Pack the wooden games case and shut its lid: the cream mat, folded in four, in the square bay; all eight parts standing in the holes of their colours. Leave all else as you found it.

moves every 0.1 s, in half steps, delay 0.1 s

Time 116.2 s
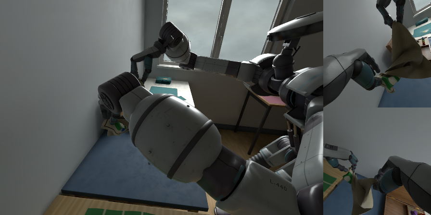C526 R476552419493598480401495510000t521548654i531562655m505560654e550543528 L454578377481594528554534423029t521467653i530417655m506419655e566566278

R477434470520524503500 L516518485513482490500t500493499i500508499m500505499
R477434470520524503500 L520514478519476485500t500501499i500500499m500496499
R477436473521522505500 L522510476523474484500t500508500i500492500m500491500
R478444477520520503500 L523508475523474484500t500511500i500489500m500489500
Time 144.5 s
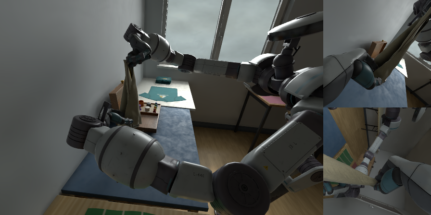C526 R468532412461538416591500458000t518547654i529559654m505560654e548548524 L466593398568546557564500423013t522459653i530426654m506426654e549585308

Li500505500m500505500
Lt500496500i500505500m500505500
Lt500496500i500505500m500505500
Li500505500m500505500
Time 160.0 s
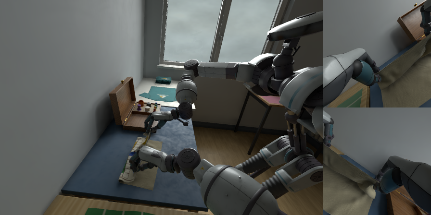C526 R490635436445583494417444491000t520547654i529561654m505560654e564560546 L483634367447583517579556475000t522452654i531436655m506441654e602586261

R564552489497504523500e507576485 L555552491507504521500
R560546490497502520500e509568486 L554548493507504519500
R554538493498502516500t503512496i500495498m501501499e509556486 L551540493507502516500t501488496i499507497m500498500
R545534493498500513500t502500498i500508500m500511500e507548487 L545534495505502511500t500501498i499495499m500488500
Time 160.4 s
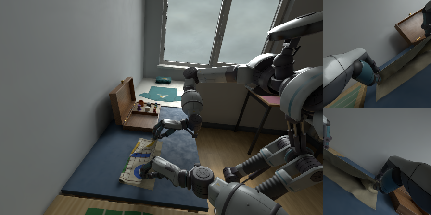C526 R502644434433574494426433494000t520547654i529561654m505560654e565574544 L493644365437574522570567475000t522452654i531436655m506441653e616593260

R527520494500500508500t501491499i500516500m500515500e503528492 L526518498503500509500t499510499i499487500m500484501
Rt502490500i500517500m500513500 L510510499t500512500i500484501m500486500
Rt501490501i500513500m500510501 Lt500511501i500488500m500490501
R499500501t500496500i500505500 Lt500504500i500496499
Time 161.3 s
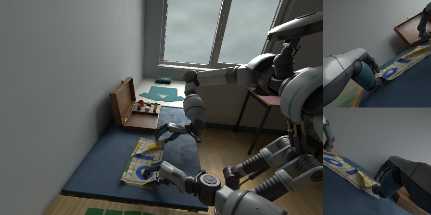C526 R507647433430571494429429494021t521537653i530578655m506578655e566580542 L498647365433571523567571477020t521462653i530422654m506422655e622597260

R541488511502500496500e511494517 L534488481499502496500
R551476513502496490500e515478527 L546474476496506490500
R546462511502490484500e516454537 L543464476493510484500
R528452509505484479500e517432544 L524452482491514481500
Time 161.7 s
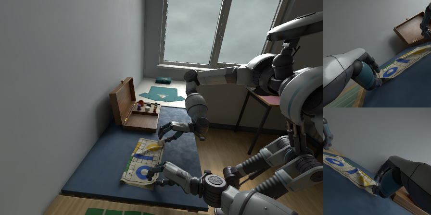C526 R513645435432573494427432493021t521537653i530578654m506578655e568578545 L504645362436573524569568475020t521462653i530422654m506422655e625589256

R510448504505480476500e516416546 L507448493489520477500
R499450501505480476500e515414539 L497448497489520477500
R497454500505482479500e513420531 L496452498491518481500
R497458500503482480500i500501500m500501500e515426527 L497458500492518483500t500501500i500499500m500499500
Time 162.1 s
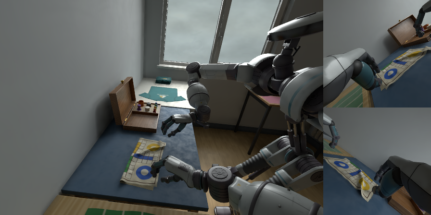C526 R517634436447584488419445480021t521537653i530578654m506578655e571559555 L507634360452584525574554460020t521462653i530422654m506422655e621567250

R494464500505482482500t500496500i500505500m500504500 L494464503492516483500t500505500i500496500m500496500
R490468498506482483500t500493500i500508500m500508499 L490468507492516486500t500508500i500492500m500492500
R485472495506484486500t500490500i500510500m500510500 L487472507492516486500t500510500i500490500m500490500e482490504
R483474494506484486500t500489500i500511500m500511500 L486472508490518487500t500511500i500489500m500489500
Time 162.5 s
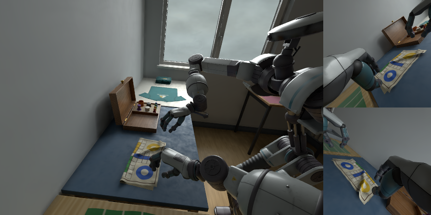C526 R517628435457589486416455470028t521534653i530583654m506582655e573549558 L507628360462589524574545449028t521466653i530418654m506418655e619562250

R480472494506480483500t500488500i500511500m500511500 L483472511489520486500t500511500i500489500m500489500
R479472492508478482500t500490500i500509500m500509500 L481472515489522486500t500510500i500491500m500491500
R478472494509480483500 L483472517490520484500
R480476494507482485500 L486476514490518487500
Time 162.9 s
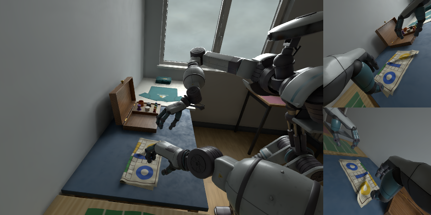C526 R513622433471595485417468455057t521519653i530597655m505597655e573532556 L503621363476595521569532435057t521480653i530403655m506403655e610561252

R487480495504488490500e496440484 L488482508495514491500e476504506
L496490504e487500504
hold
R500498500
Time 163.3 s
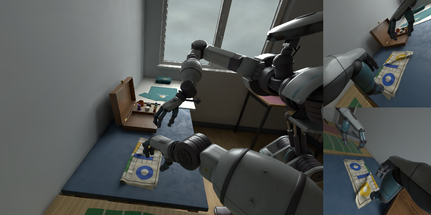C526 R511619433478597486419474448060t521518653i530598654m505598655e572524554 L502618364482596520565526429060t521482653i530402654m506402655e607561253

hold
hold
hold
hold
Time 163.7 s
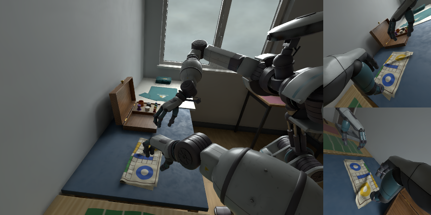C526 R511618433478596486418474448060t521518653i530598654m505598655e572524554 L502618364482596520565526429060t521482653i530402654m506402655e607561253

R488506490501490499500 L500506511496508498500
R474514481504480496500 L498514524494516497500
R458520471506472494500 L495520538494522497500
R451524463506468494500 L492524544493526498500
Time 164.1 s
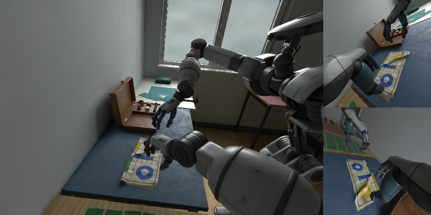C526 R508620430480597486423476441060t521518653i530598654m505598655e570522552 L502620368485597518560524424060t521482653i530402654m506402655e604563254

R450526459507466496500 L495524547492530497500
R450524459507466496500 L496524548492530497500
R450524459507466496500 L497522549492530497500
R449524461507466496500 L496524548492530497500
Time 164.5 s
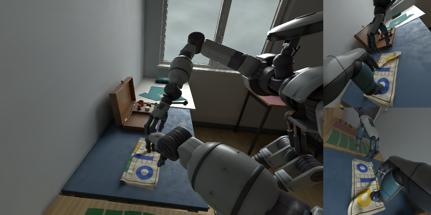C526 R497625422487598487439482423060t521518653i530598654m505598655e560513536 L501625377490598515543518412060t521482653i530402654m506402655e593569260

R449524461509466495500 L496524548492530497500
R449524461509466495500e457454356 L495524547492530497500e444520542
R451522461507468496500e463488386 L496522545492528497500e447516543
R456524465507468496500e467520419 L497520544494526497500e449516543
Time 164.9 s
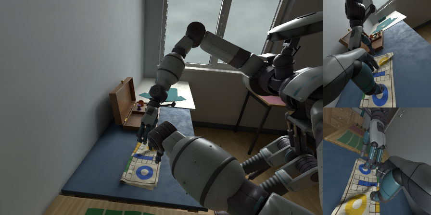C526 R486631413493599491463489408060t521518653i530598654m505598655e549501503 L501631388496599510521511403060t521482653i530402654m506402655e579576271

R456524465507468496500e468536428 L497520547494526497500
R453524465507468496500e469546433 L496522548492528497500
R453532462507468496500e467568445 L496534545492528497500
R458548465506472497500e467586457 L496548540492526497500
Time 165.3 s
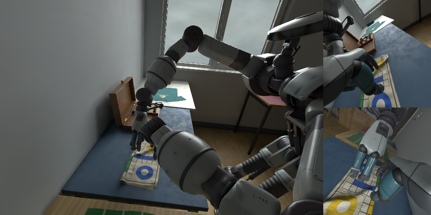C526 R477635407498600494482494402060t521518653i530598654m505598655e544507491 L500635396499600506503506400060t521482653i530402654m506402655e571579278

R471558475503482497500e474588481 L498558527496516498500
R488564490500492500500e483584505 L501564513e493520515
R499556499e491570520 L501558501e503526509
R500538500e494552520 L499538499
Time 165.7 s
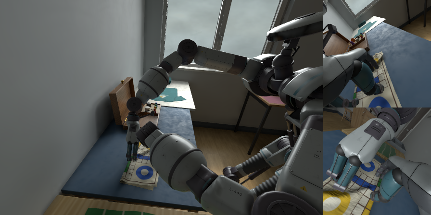C526 R473648403501600497494497400060t521518653i530598654m505598655e538525486 L500647401501600504494504400060t521482653i530402654m506402655e565584286

R503524500e497534514 L504528499
R500510500e500514508 L500510500
Re499506501 L500510500500502500500
hold
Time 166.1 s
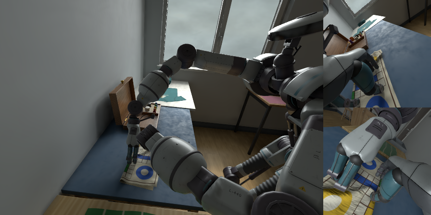C526 R473651403500600497494497400060t521518653i530598654m505598655e538531489 L500650401500600503494503400060t521482653i530402654m506402655e565586287

L500510500501500499500t501500501
hold
Rt500503500i500499500m500499500 Lt501498500m500501499
Rt500506500i500496500m500496500 L501508499t500494500i500504500m500505500
Ri500495500m500495500 L501506499t500495500i500505500
